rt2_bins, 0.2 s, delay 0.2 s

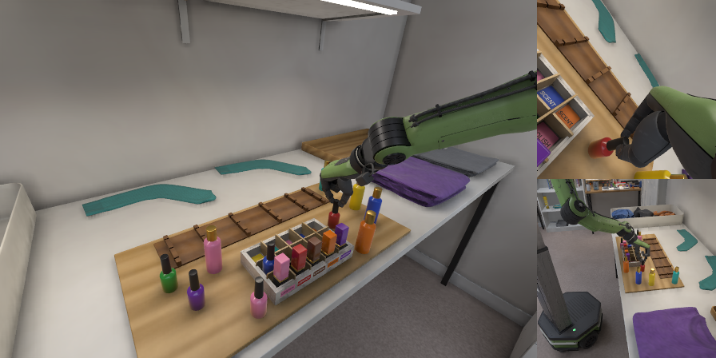R 317 -522 92, -14 -24 -96, 87 -50 0, 2, tips 15 33 124, 16 57 125, 7 44 72, -10 40 63. Base. Camera 340 46 418, 24 -86 -45, -96 -28 3

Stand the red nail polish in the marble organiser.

0 126 138 143 126 126 154 255 128 128 128 128 128 128 128 128 127 128 128 127 128 128 128
